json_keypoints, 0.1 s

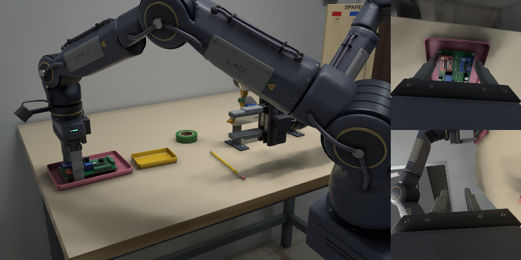R 342 258 127, 0 100 -1, 0 -1 -100, 38. L 513 579 22, 0 1 -100, 99 10 0, 85. Camera -313 653 388, 86 -39 -34, -42 -91 -1
{"right": {"points": [342.1, 137.8, 127.9, 341.7, 258.0, 156.1, 341.6, 257.7, 98.5]}, "left": {"points": [512.8, 578.3, 141.9, 565.4, 584.3, 22.0, 460.9, 573.7, 21.7]}}

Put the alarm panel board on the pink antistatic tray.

{"right": {"points": [341.8, 137.9, 127.9, 341.4, 258.0, 156.1, 341.4, 257.7, 98.5]}, "left": {"points": [512.3, 578.3, 145.1, 565.2, 584.4, 25.4, 460.7, 573.8, 24.7]}}
